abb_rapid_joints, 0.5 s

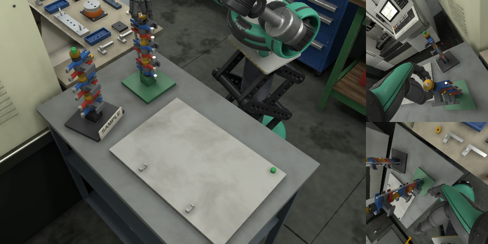R joints 0 77 30 119 122 -81 105, 404 -236 247, -2 99 -17, 40 -15 -90, 96, tips 15 -12 123, 21 106 124, 4 106 125, -13 107 122, -28 104 102. L joints 138 -7 -98 62 94 -104 94, 500 -95 339, 0 2 -100, -84 -54 -1, 27, tips 16 -27 124, 24 -68 125, 6 -68 125, -10 -41 62, -21 -40 56. Torso joints 230. Base. Camera 918 924 1079, -31 -55 -77, -86 50 -1
T_ROB_R: MoveAbsJ [-0.2,76.5,30.2,119.2,121.8,-80.8,104.8], vmax, fine, tool0;
T_ROB_R: g_MoveTo 96.0;
T_ROB_R: Set_thumb [15.0,-12.0,123.1];
T_ROB_R: Set_index [21.1,105.7,124.2];
T_ROB_R: Set_middle [4.0,106.2,125.3];
T_ROB_R: Set_ring [-12.5,106.7,121.6];
T_ROB_R: Set_little [-28.2,104.4,102.2];
T_ROB_L: MoveAbsJ [138.4,-7.5,-97.5,61.9,93.6,-104.4,94.2], vmax, fine, tool0;
T_ROB_L: g_MoveTo 26.6;
T_ROB_L: Set_thumb [15.6,-26.5,123.9];
T_ROB_L: Set_index [23.8,-68.2,125.2];
T_ROB_L: Set_middle [6.1,-68.1,125.4];
T_ROB_L: Set_ring [-9.9,-40.5,62.0];
T_ROB_L: Set_little [-21.0,-40.1,55.7];
Set_torso [229.6];
Set_base [0.0,0.0,0.0];

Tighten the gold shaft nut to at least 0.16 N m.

T_ROB_R: MoveAbsJ [-0.2,76.3,30.5,119.3,121.7,-81.0,105.0], vmax, fine, tool0;
T_ROB_R: Set_thumb [14.9,-11.9,123.1];
T_ROB_R: Set_ring [-12.6,106.7,121.6];
T_ROB_R: Set_little [-28.2,104.3,102.2];
T_ROB_L: MoveAbsJ [130.3,14.0,-86.8,83.3,93.6,-78.0,46.5], vmax, fine, tool0;
T_ROB_L: g_MoveTo 11.0;
T_ROB_L: Set_thumb [15.8,-43.5,119.4];
T_ROB_L: Set_index [22.8,-58.1,122.4];
T_ROB_L: Set_middle [6.1,-57.0,121.5];
T_ROB_L: Set_ring [-9.9,-41.4,57.1];
T_ROB_L: Set_little [-21.3,-41.1,51.8];
